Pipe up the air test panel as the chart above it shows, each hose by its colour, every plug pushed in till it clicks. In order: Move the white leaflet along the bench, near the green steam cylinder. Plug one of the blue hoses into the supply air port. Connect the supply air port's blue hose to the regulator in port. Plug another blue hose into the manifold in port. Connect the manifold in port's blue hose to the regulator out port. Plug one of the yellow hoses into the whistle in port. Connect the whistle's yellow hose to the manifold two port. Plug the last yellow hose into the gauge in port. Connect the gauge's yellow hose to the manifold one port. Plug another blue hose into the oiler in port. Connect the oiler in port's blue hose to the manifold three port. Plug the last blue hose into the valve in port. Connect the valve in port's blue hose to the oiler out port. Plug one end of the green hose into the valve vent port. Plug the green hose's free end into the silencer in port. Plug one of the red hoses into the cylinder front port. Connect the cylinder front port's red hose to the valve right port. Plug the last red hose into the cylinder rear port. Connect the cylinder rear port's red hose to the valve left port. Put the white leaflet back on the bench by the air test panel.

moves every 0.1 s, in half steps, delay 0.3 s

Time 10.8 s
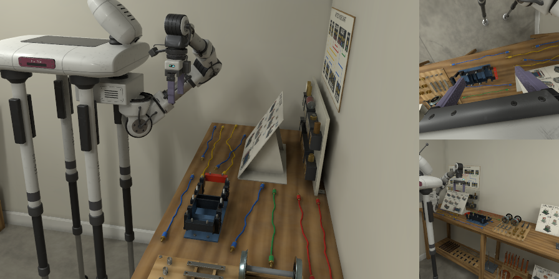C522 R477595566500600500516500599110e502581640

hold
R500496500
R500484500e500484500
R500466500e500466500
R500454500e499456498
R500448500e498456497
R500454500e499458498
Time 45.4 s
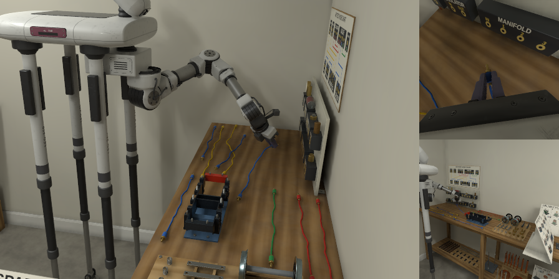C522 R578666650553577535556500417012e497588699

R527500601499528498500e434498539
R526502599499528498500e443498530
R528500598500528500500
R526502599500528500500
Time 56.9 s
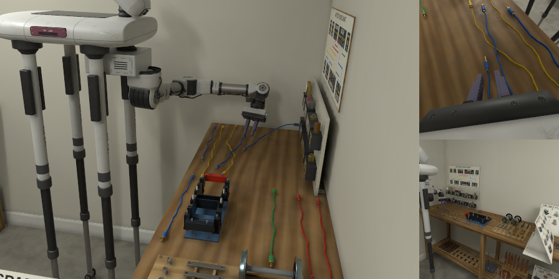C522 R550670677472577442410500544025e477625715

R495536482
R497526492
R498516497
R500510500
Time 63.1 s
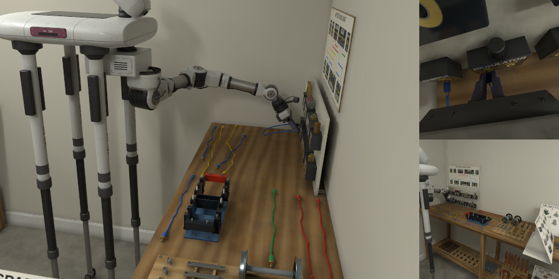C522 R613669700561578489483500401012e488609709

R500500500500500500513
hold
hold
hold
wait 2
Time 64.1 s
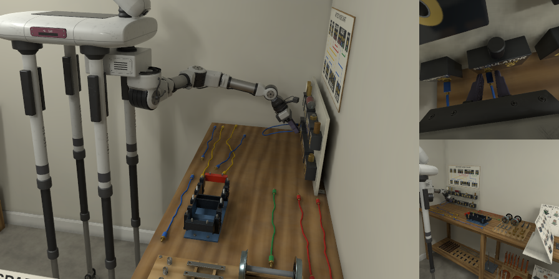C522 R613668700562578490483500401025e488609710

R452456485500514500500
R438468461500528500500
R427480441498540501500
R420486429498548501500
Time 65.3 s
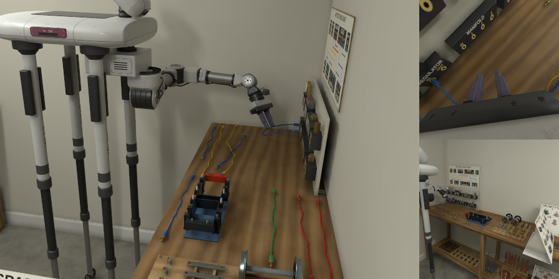C522 R568655667536578448417500444025e461611721

R412506427498552501500
R410508429498552501500
R410510431498552501500
R410512431498552501500
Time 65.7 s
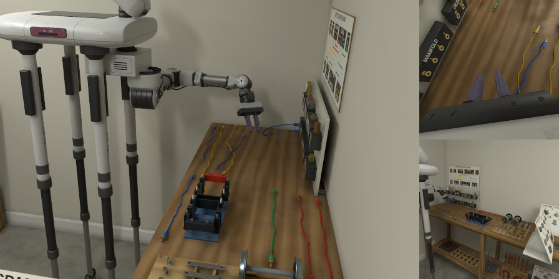C522 R549656652514578438402501478025e458616722

R410514431498552501500
R411516433498552501500
R422524442500546503500
R443534457500536503500
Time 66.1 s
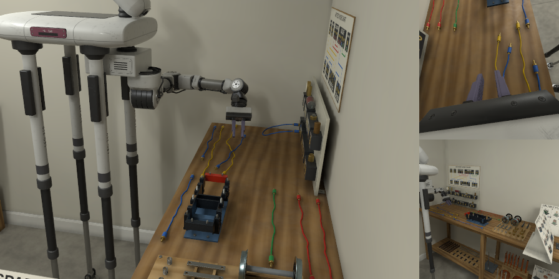C522 R532658639493577437401501511025e459620721

R466538475498522501500
R486534490
R496526498
R500514500
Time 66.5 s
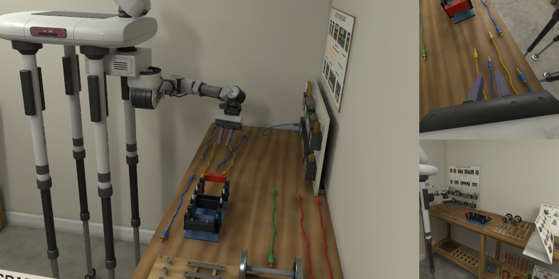C522 R519665630476577441407500537025e463624720

hold
hold
hold
R496516483500502500500
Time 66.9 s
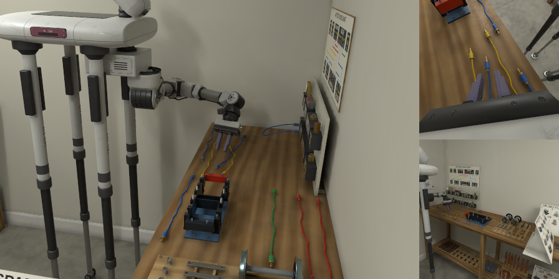C522 R519668629476577441407500538025e463626720

R490534465500504500500
R487546450500506500500
R486548449500506500500
R489544464500504500500
R493536483
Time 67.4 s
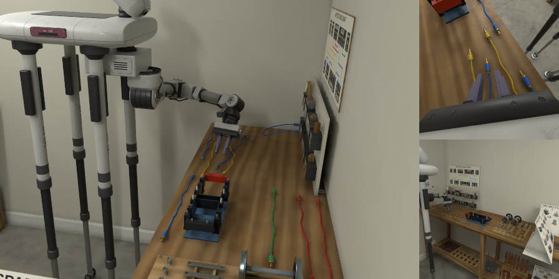C522 R517673624474577441408500540025e466629718

R497526492
R499516498
R500512500502502499475
hold
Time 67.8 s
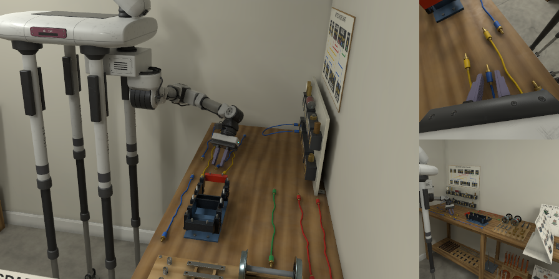C522 R515682618473576442409500542025e469633716

hold
hold
R500512497
hold
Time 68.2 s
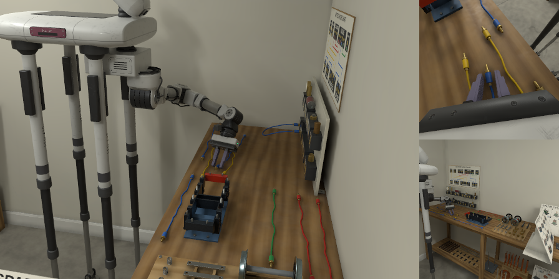C522 R515682618473576442409500542023e469633716

hold
hold
hold
R500496497
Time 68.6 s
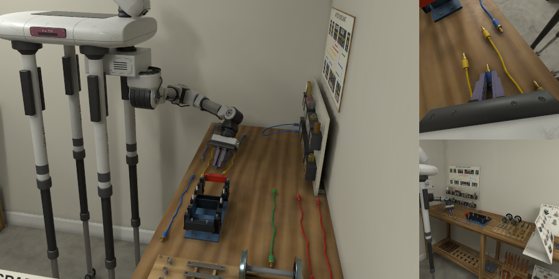C522 R515682618473577442410500543012e469633716

R502480499500498500500
R499458508500494500500
R493448525500488500500
R488452552500476500500
R485464576498464501500
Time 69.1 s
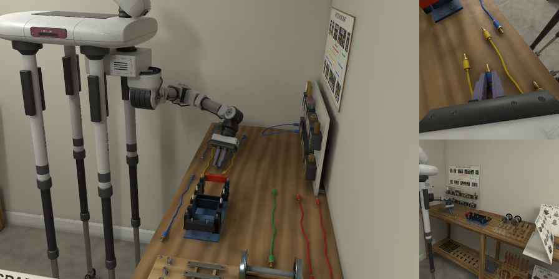C522 R516679618473577442409500542012e468631717

R490468590498458501500
R501466592500458500500
R517464591500458500500
R534462586500458500500
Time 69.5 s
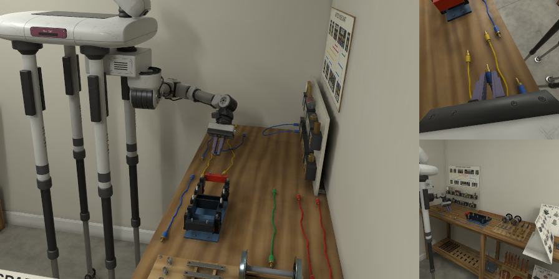C522 R513670631486577437402500522012e447626722

R551462579501458502500
R565464572501458502500
R579466560500456500500
R589468550500456497500e520464503
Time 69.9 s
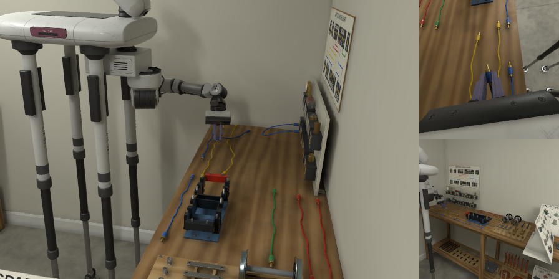C522 R518661650506577436400500490012e432621723

R598472538500456497500
R601476529502456499500
R604482522500456500500
R606486518502456499500
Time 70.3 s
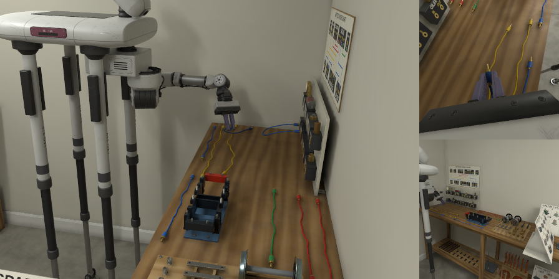C522 R535654662526577441409500459012e436614724

R606492511502456499500
R607496506500456497500
R606504501500458497500
R604514498502458499500
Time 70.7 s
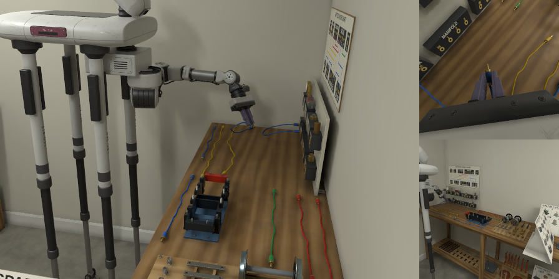C522 R558650667543577453427499432012e449605723

R596530494502456499500
R584544490502456499500
R559562490502458499500
R537572491500462497500
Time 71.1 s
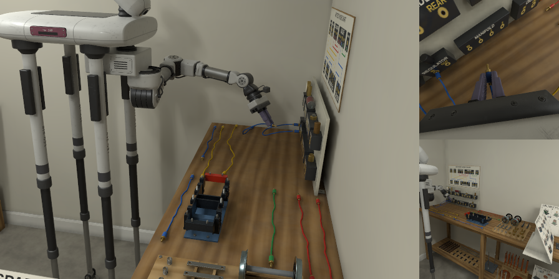C522 R580652667556577469452500412012e467596718

R530560491500474497500
R532540490500486500500
R529522492
R523512494
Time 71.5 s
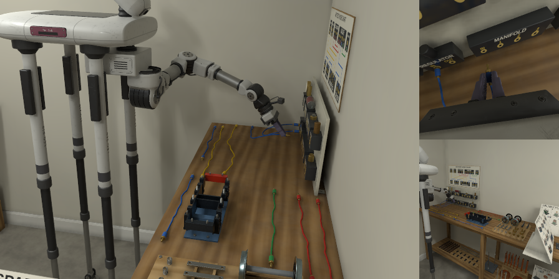C522 R592665666563577487479500402012e480596712

R512504496
R506502498
hold
hold
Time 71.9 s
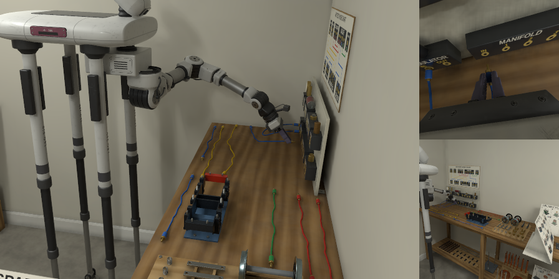C522 R598669664563577489483500401012e485599710

hold
hold
hold
hold
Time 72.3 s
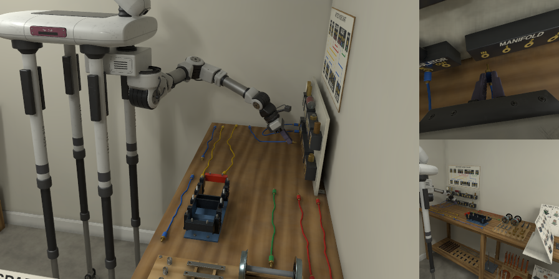C522 R598669664563577489483500401012e485599710

hold
hold
hold
hold
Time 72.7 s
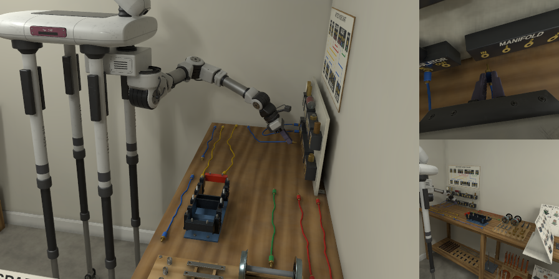C522 R598669664563577489483500401012e485599710

hold
hold
hold
hold
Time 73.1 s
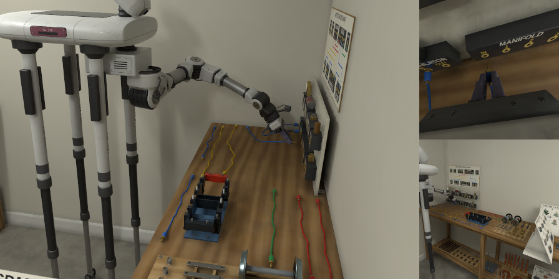C522 R598669664563577489483500401012e485599710

hold
hold
hold
hold
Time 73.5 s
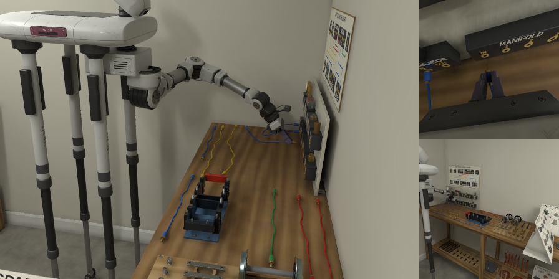C522 R598669664563577489483500401012e485599710

hold
hold
hold
hold
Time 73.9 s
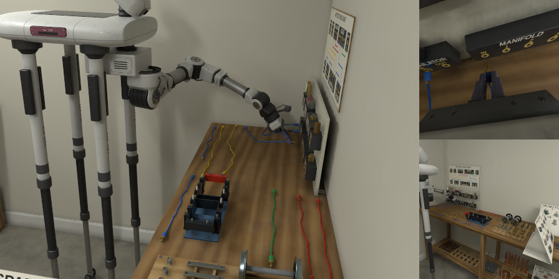C522 R598669664563577489483500401012e485599710

hold
hold
hold
hold
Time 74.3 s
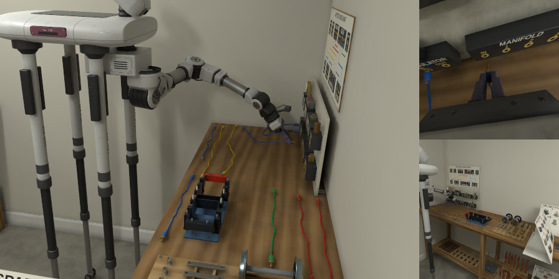C522 R598669664563577489483500401012e485599710

R502500499
R509500499
R516500498500498500500
R520498498500496497500
